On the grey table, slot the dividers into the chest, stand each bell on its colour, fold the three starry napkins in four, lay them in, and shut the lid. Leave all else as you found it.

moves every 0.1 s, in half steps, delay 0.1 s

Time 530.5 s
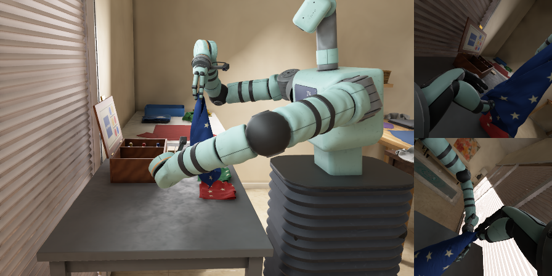C513 R495527505494595470482470407000t512538604i518542605m503537605e515534597 L485575492562520576578491438024t513479604i518443605m503442605e532534409

Lt500496500i500505500m500505500
L504496501t500496500i500505500m500505500
Lt500496500i500505500m500505500
Lt500496500i500505500m500505500
Lt500496500i500505500m500505500
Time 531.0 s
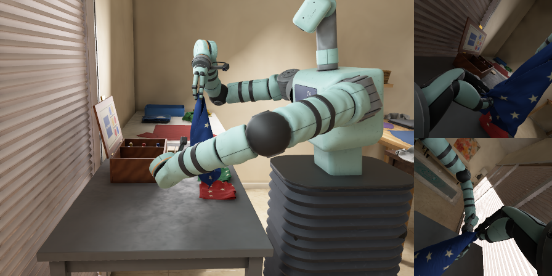C513 R495527505494595470482470407000t512538604i518542605m503537605e515534597 L485575492562520576578491438011t513474604i518451605m503450605e532533409

Lt500496500i500505500m500505500
Lt500495500i500506500m500505500
Lt500495500i500506499m500505500
Lt500495500i500506499m500505500
Lt500495500m500505500
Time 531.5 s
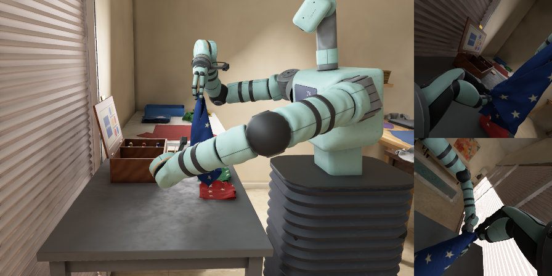C513 R495527505494595470482470407000t512538604i518542605m503537605e515534597 L485575492562520576578491438000t513469605i518457606m503457605e532533409

Lt500493500m500504500
Lt500494499i499503499m500502499
Lt501487496i498508497m501505498
Lt502480492i498512495m501508496
Lt502475489i498515493m501509495
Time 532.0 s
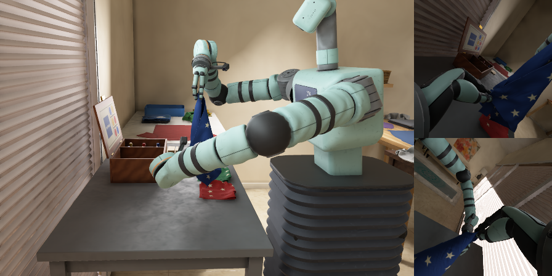C513 R495527505494595470482470407000t512537604i518542605m503537605e515534597 L485575492562520576578491438000t513468606i518459605m503460606e532533409

hold
Lt502477490
hold
hold
hold
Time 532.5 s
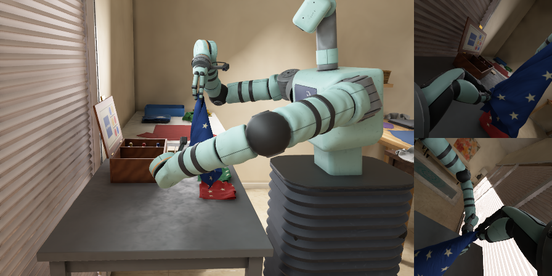C513 R495527505494595470482470407000t512538604i518542605m503537605e515534597 L485575492562520576578491438000t513465605i518459605m504466603e532533409

hold
hold
hold
hold
hold
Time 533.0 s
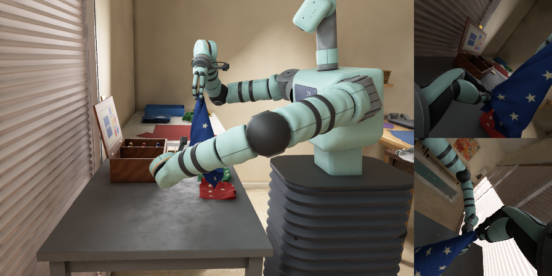C513 R495527505494595470482470407000t512538604i518542605m503537605e515534597 L485575492562520576578491438000t513465605i518459605m504466603e532533409

hold
hold
hold
hold
hold
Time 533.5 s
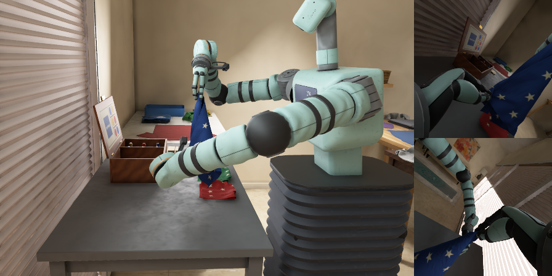C513 R495527505494595470482470407000t512538604i518542605m503537605e515534597 L485575492562520576578491438000t513465605i518459605m504466603e532533409

hold
R504496499500504500500 L497496495499502504500
R504496499498508499500 L493496487496502505500
R505496497499512497500 L490494478495502509500
R508496494499518497500 L486492472494502513500
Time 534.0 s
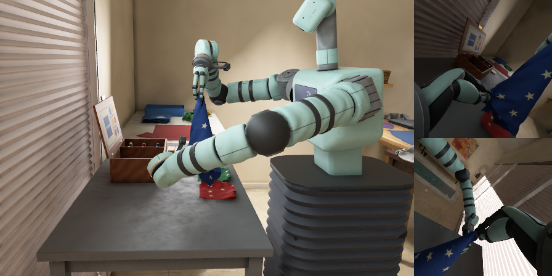C513 R495527504494595470478469408000t512537604i518542605m503537605e515534598 L484575490562523575578492438000t512465605i518459605m504466603e532532409

R509496492499520497500 L482488469494504513500
R511496493499520497500 L482488469494504513500
R511496493499520497500 L485488468492502512500
R509496492499520497500 L487486469492502512500
R509496492499520497500 L489486469493504515500
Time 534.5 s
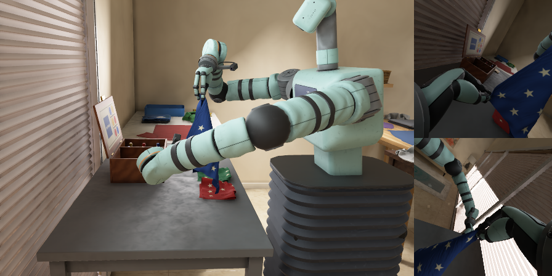C513 R496527502491595470461469413000t512537604i518542605m503536605e515531598 L479573482561533572577497436000t512464605i518460605m504466603e531530409

R509496492499520497500 L491486470491504514500
R511496491499520497500 L492482470490502512500
R511496491501518496500 L492480470491500510500
R509496490501518496500 L492478470491500510500
R510496488501518498500 L492476470489500509500
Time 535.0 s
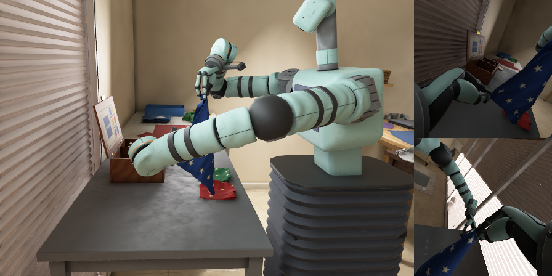C513 R498527500488595472443470423000t512537604i519542606m503536604e513525595 L475569472558547567576501434000t512464605i518460605m504466603e532523407

R510498488501518498500 L494474473489500509500
R510498488499518496500 L494472473488502511500
R512498489499518496500 L496470472490502512500
R512498487501518496500 L496472472491500510500
R512498487501518498500e491486474 L498474472489500509500
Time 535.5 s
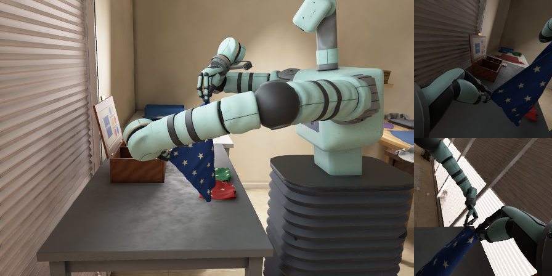C513 R500527496487596474431472433000t512537604i519542606m503536604e512520591 L473563465553558562575501434000t512464605i518460605m504466603e534518404

R512500487499518497500 L499474470488500511500
R512504487499520496500 L499476470488500511500
R515510486499524497500 L501476471486502512500
R517516484499526497500 L501476469485502514500
R517520486497528497500 L501476469485502514500
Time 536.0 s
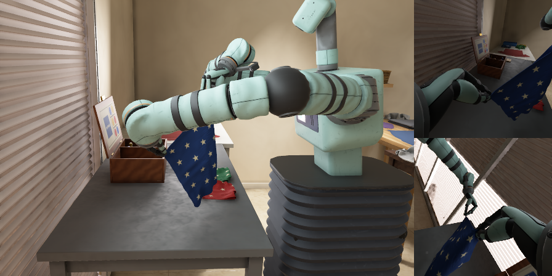C513 R503530491484596477417474451000t513538604i519542606m503536604e509513582 L472557455546571553574502433000t512464605i518460605m504466603e538509400

R517524486497528497500 L503478470485500514500
R517526486499526497500 L504478474485500514500
R515528486499522497500 L505478476485502514500
R512528487497520497500 L507478479486502512500
R512528489495518494500 L505478483486502512500
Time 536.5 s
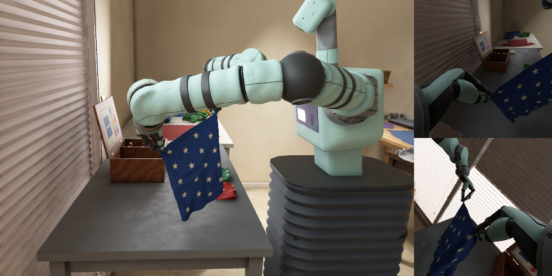C513 R507537487482596479408476471000t513537604i519542606m503536604e509508573 L472553447537582543574503432000t512464604i518460605m504466603e542504398

R511528491495518494500 L505478485486502512500
R511528493497516497500 L506480487488502511500
R509526492499512497500e499512477 L507482490491500508500
R506518494499508497500e499514483 L504486495492500506500
R504510499498506499500e500506492 L503490499494500505500
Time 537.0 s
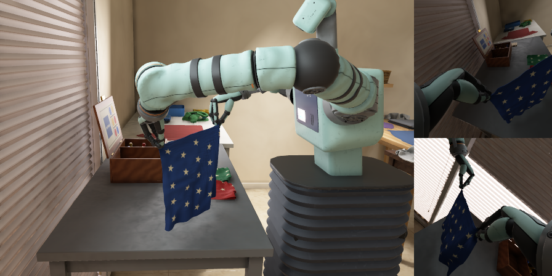C513 R509546484482596479403479487000t513537604i519543606m503535604e509508564 L472548441528591532573502431000t512463604i518460605m504466603e547499395

R504504501e499506496
hold
hold
hold
R501496503
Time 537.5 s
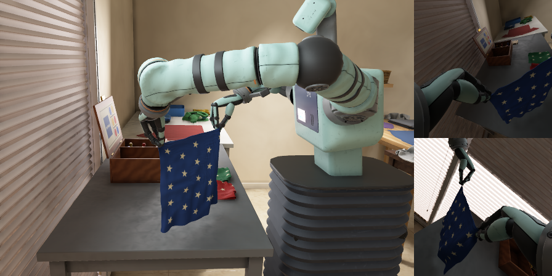C513 R509548483482596479403479489000t513537604i519543606m503535604e509508563 L472548441526591531573502431000t512463604i518460605m504466603e547498395

hold
hold
hold
hold
hold
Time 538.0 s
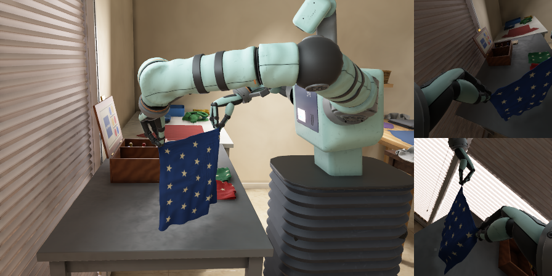C513 R509548484482596479403479489000t513537604i519543606m503535604e509508563 L472548441526591531573502431000t512463604i518460605m504466603e547498395

hold
hold
hold
hold
hold
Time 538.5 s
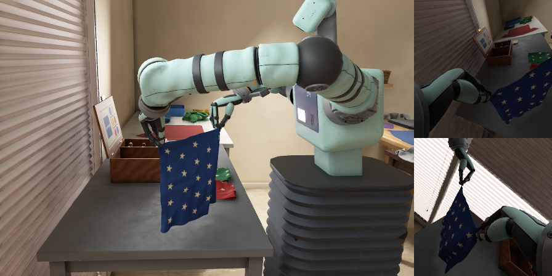C513 R509548484482596479403479489000t513537604i519543606m503535604e509508563 L472548441526591531573502431000t512463604i518460605m504466603e547498395

hold
hold
hold
hold
R508500496 L508500494
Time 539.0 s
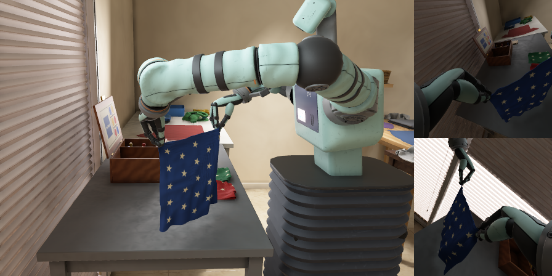C513 R509548484482596479403479489000t513537604i519543606m503535604e509508563 L472548441526591531573502431000t512463604i518460605m504466603e547498395

R511506491500502500500 L512506489497500501500
R512512487 L513510485497500503500
R510516486 L510516486495500503500
R503520497499500497500 L503520497
R495522509 L494522506496500499500
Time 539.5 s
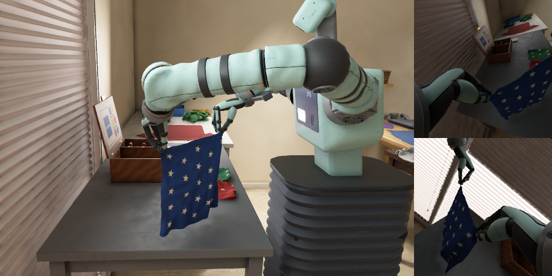C513 R511551480482596479403479490000t513537604i519543606m503535604e509510559 L474551437525593529573502431000t512463604i518460605m504466603e549499393

R486516517497500497500 L486516517494500498500
R483510522497500497500 L481510521494500498500
R480506523497500497500 L478506523494500498500
R478504523 L478502525494500500500
R478504523499500497500 L480502525493500502500
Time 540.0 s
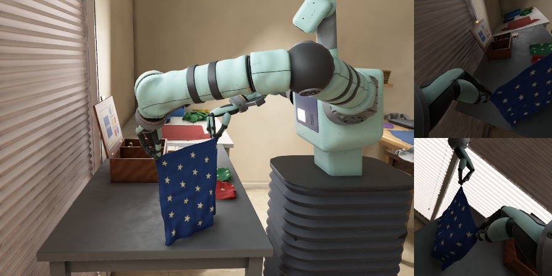C513 R507555484485596477402482490000t513537604i519543606m503535604e508515566 L470556441527593525572497431000t512463604i518460605m504466603e544501397

R478506523 L480504523493500502500
R478506523498502499500 L480506523495500503500
R478508523 L480506523495500503500
R479508521 L481508521494500505500
R481510521 L481510521494500505500
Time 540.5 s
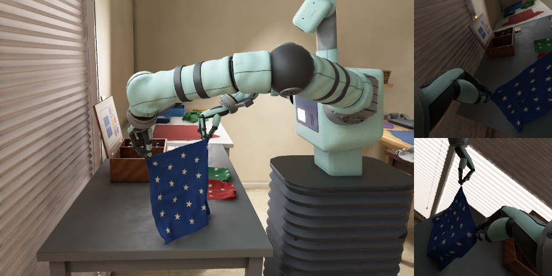C513 R500558490486596476402483491000t513538604i519543606m503535604e508520574 L463558447526595520572495431000t512463604i518460605m504466603e537501403

R481514519 L481512521494500505500
R481516519 L483514520494502505500
R483516520 L484516518494500505500
R484516518 L483518520494500506500
R484518518 L486518519
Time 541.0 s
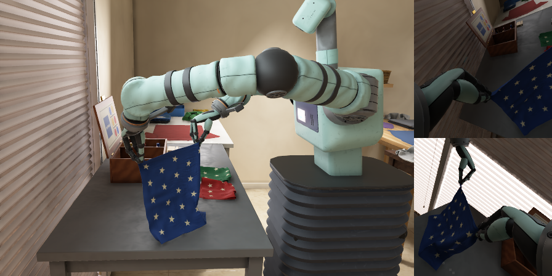C513 R494563495486596476402483491000t513538604i519543606m503535604e509525581 L457563452522596515572494431000t512463604i518460605m504466603e532504409

R485520516 L486518517496500505500
R487520515 L486518517496500505500
R487520515 L487520515496500505500
R487522515501500503500 L489522515496500505500
R487522515 L487522515496500505500
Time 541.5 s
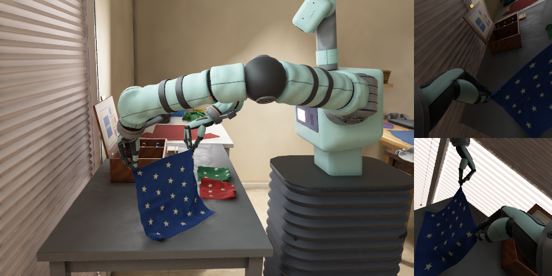C513 R489569499486596476402483491000t513538604i519543606m503535604e511529587 L452569456518598511572495431000t512463604i518460605m504466603e528507414

R487522515 L489522515498500506500
R487522515 L490522514498500506500
R490524514 L490522514496500505500
R490524512501500503500 L490522514496500505500
R490520512 L490520512496500505500
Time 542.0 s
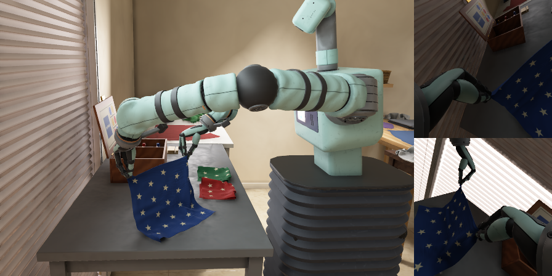C513 R485577503485596477402482490000t513538604i519543606m503535604e513535591 L448577460513599508572496431000t512463604i518460605m504466603e525513419

R493518510 L493518510
R496512507 L496512507499500504500
R498506506 L499506504
hold
R502498501
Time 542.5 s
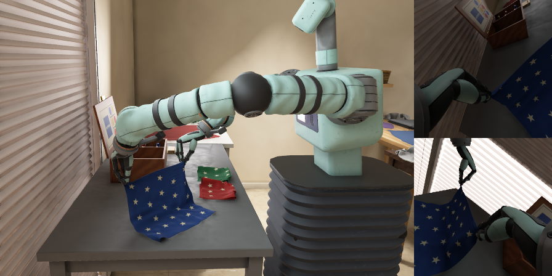C513 R483581505484596477402482490000t513538604i519543606m503535604e514537592 L446581462511599507572497431000t512463604i518460605m504466603e524515421

L504496501
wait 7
L504496499
hold
hold
hold
R502504501502500501500 L502500501
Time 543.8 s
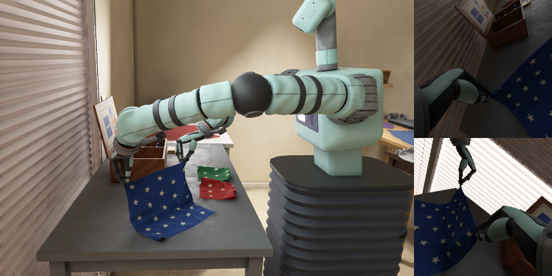C513 R483581505484596477402481490000t513538604i519543606m503535604e514537592 L446581462510599507572497431000t512463604i518460605m504466603e524515421

R501512503 L502506501501502503500
R501518503503500503500 L504512499505504504500
R502522501503500503500 L504516499507504504500
R505524497505500506500 L507516498509506505500
R508522496505500506500 L510516495509508505500
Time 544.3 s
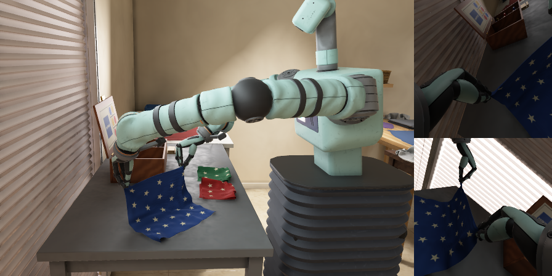C513 R482587505482596480403480490000t513538604i519543606m503535604e515541591 L446585462508599511570502429000t512463604i518460605m504466603e524520420

R513518492505502506500 L516516488511508505500
R521516486506502506500 L522514484513508506500
R524516482506502506500 L525514481510508507500
R525516481506500506500 L525514481510508507500
R522514482506500506500e501514471 L525514481513510506500
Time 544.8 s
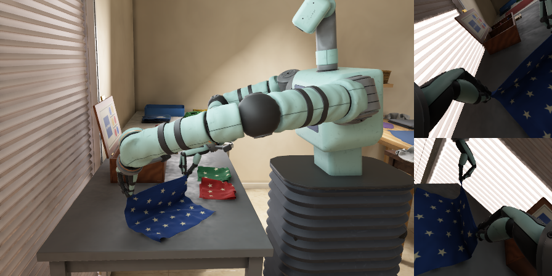C513 R487593502476596486404475489000t513538604i519543606m503535604e515547584 L450590458503598520564513424000t512463604i518460605m504466603e529527412

R521514486505502506500 L524516482513510506500
R521514486505502506500 L524516484510510507500
R521514486506502506500 L523514486510510507500
R521514486506502506500 L521514486510510507500
R521516486505502506500 L522516484508510509500
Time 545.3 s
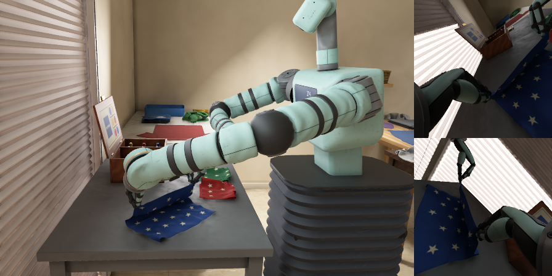C513 R491597498471595491405471489000t513538604i519543606m503535604e516552578 L455595454500595530556525421000t512463604i518460605m504466603e533533407

R521516486505500506500 L521516486506510508500
R519516487505500504500 L521516486506508508500
R516514488503502503500 L521514488505508510500
R516512490503502505500e505510478 L518512491503508509500
R513510493 L513508493503506505500
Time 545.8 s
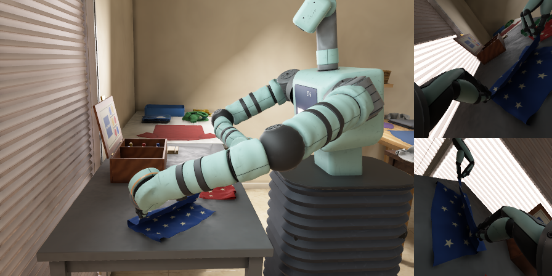C513 R496602494467594496406467489000t513538604i519543606m503535604e519558571 L460600449495593536546534418000t512463604i518460605m504466603e538540404

R509504497502500501500 L508504496
R504500499 L504500499501500503500
hold
hold
hold
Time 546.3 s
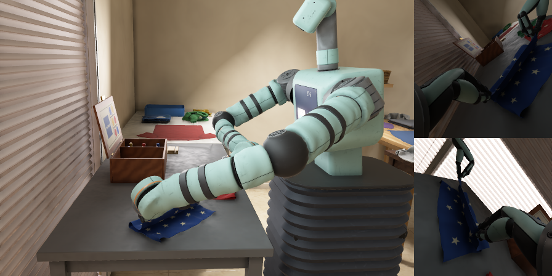C513 R498604492466594497407466488000t513538604i519543606m503535604e519559569 L462602448493592538543537418000t512463604i518460605m504466603e539542403

hold
L503496503
hold
L504496499500502500500
R506496500501500503500 L507496498
R509496499 L511496497501502503500
R509496497501502503500 L517496493503504505500
R510498495501502503500 L517496493503504505500
R510498495501502503500 L514498494501504504500
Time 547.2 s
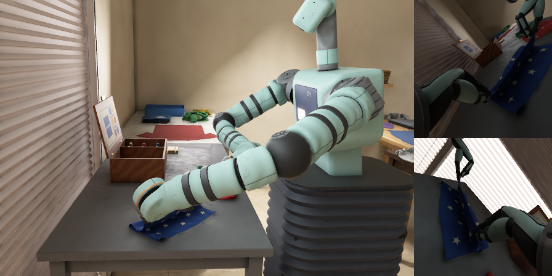C513 R499604492465594498407465488000t513538604i519543606m503535604e520560568 L464602447492592539541539417000t512463604i518460605m504466603e541542401

R510502495 L513500493501504504500
R510506495501500503500 L513504493501504503500
R510508495 L512510495501504503500
R510510495 L509510497501504503500
R509510497 L508508496
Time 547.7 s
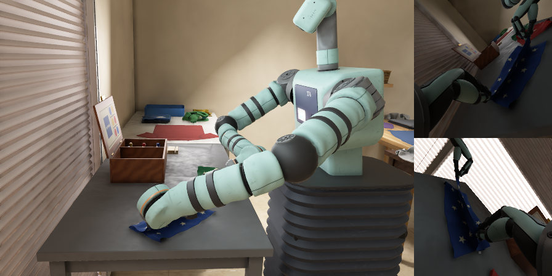C513 R501605490463593500408463489000t513538604i519543606m503535604e522563565 L467604444490591541536541416000t512463604i518460605m504466603e543544400

R506506500 L507504498499502502500
R504502501 L504500501
hold
hold
hold
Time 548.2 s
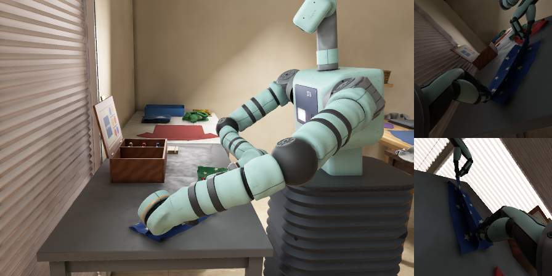C513 R502607489463593500408463489000t513538604i519543606m503535604e523564564 L468606444490591541535542416000t512463604i518460605m504466603e543545400

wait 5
R504498501 L503500503
R504502499500502500500 L506502502
R506504495 L507506498497498501500
R508506494 L508510496496498501500
R509508497499500497500 L509510497494500498500
R508508496497500497500e497496495 L509510499494500498500
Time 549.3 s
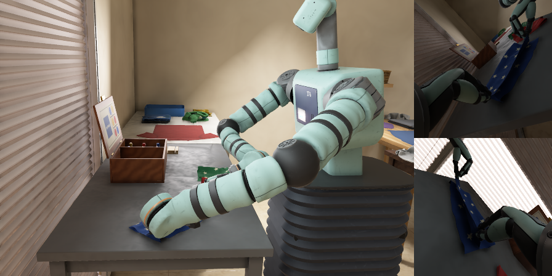C513 R503609488463593500408463489000t513538604i519543606m503535604e524566562 L468608443489591539535541416000t512463604i518460605m504466603e544546400

R508508496497500497500 L507510498494498498500
R507506498497500497500 L505510497495498496500
R507504498497500497500 L504506499495500496500
R504502499 L504502501
hold
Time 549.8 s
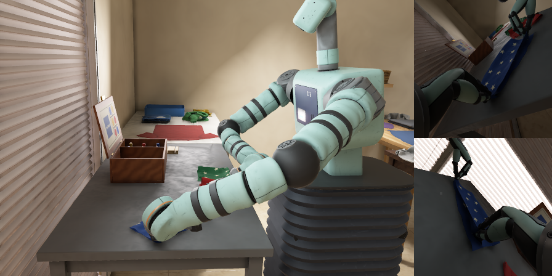C513 R505612486466594497406466490000t513538604i519543606m503535604e524566562 L470612442492593535537535414000t512463604i518460605m504466603e544546400

hold
hold
R504496501499500497500t502517492 L504496501496500499500t503481492m501502499
R504496501497500495500t501508496i499493497m500503500 L504494501494500498500t502491496i499505498m500495501
R506496502498500493500t500492500i500507500m499515502 L503494499492498498500t501507499i500490501m499485502
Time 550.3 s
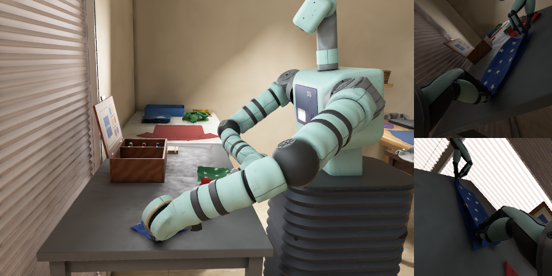C513 R505612486468595496406468491000t513538604i519543606m503536604e524566562 L470612441493594533537533413000t513463604i518459605m505464604e544545400

R508496502499500489500t500482501i500516500m500524503 L503496497490498497500t500518500i500482501m500478503
R508496502499502489500t500480501i499519500m500519501 L503494497489500496500t500520500i500481500m499478503
R508494502497502489500i499512499m502513499 L503494497487500496500t500515500i499486499m500487500
R508494502497500489500t500494500i499504499m501505499 L504496495487498496500t500506500i499495499
R508496502497500489500e493492502 L506494495489498496500i500499500
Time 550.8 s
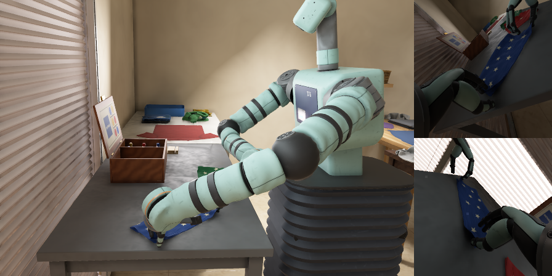C513 R507612486478597495403478492030t513518605i518561605m504560605e524566563 L470612439496597522539522411029t513482604i517439605m504441605e543540399

R508496502497500489500 L505494497489498495500
R506496502499500491500 L503496499491500495500t500499500
R504496501500500494500 L503496499492500498500
R504496501499502496500
R504496501 L502494501498500499500
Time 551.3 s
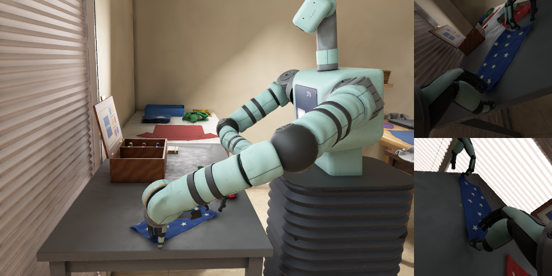C513 R508611486486599494401485493030t513518605i518560605m504560605e523565564 L471612438498599515541514410029t513482604i518439606m504440605e542537398

hold
hold
hold
R506486502499496497500t500495500i500505500m500506500 L504486499499494497500t500506500i500494500m500494500
R508476500497490495500t500489500i500511500m500511500 L506476495497488497500t500512500i500489500m500488500
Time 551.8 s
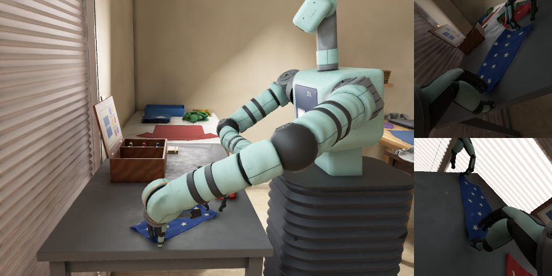C513 R509611486487599493401486492032t513517605i518561605m504561605e523565564 L471611438499599514542513410031t513482604i518438606m504439605e542536398

R508466502498486493500t500485500i500515500m500515500 L506466495495480496500t500515500i500485500m500485500
R506460502496484492500 L506460495495474494500m500489500
R503462505496482492500e478466523 L508462500497470495500
R496466507497482495500e478462525 L508466507501468498500t500503500
R489468509497482497500e482466526 L507468511502468501500
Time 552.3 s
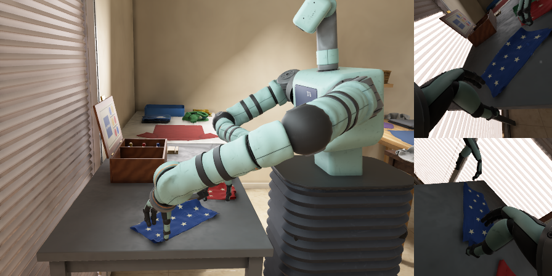C513 R510602486494599489403492478061t513503605i518576605m504576605e519560569 L472603437500599511561509422060t513497604i518424606m503424605e545527393

R484470510497482497500e484466531 L508468515504468501500
R482472511497482497500 L509470519504468501500
R479472512497482497500 L509472524504468501500
R477476512497482497500 L511476526504468499500
R476480509497484497500 L511478526504468499500e454402561
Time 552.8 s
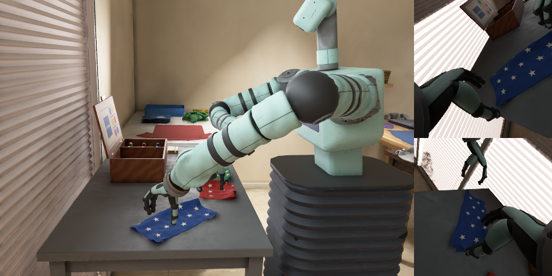C513 R505595488499599486408494462062t513502605i518576605m504576605e515550577 L474596441495599514582512444061t513498604i518423606m503424605e546513393

R476484509497484497500e498488514 L511482524503468499500e452412575
R475486507495482496500e496478526 L511484520502466501500e462434570
R476490503497482497500 L509488518502466501500e473460552
R477492499498482499500 L511494518503468499500e480480538
R478496497496482499500 L512498521503468499500e482490530
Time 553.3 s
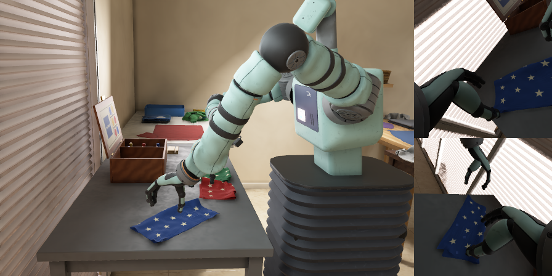C513 R497592489505599484416495445062t513502605i518576605m504576605e514543584 L476592448490598515596514476061t513498604i518423606m504424605e536491411

R476498497497484497500 L510498522503468497500e483494528
R473496498499484497500 L509496524503468497500e483500526
R474498496498482499500 L511498524503468497500e486506519
R471496493498482499500 L513498525505466497500e486506519
R469496492498484499500 L513496525505466497500e486506519
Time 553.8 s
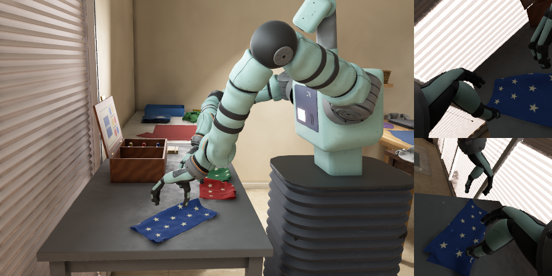C513 R490592488509598483426495433062t513502605i518576605m504576605e513540585 L479592453488598515599511504061t513498604i518423606m504424605e533490415

R471498493499484497500 L513496525505468497500e488510513
R469496492499484497500 L514498528504470499500e486516512
R466496489498484499500 L513498527504468499500e483520514
R464498489500484500500e500498487 L513498527505468497500e485522514
R464498487500482500500e497498470 L514498528503468497500e485524516
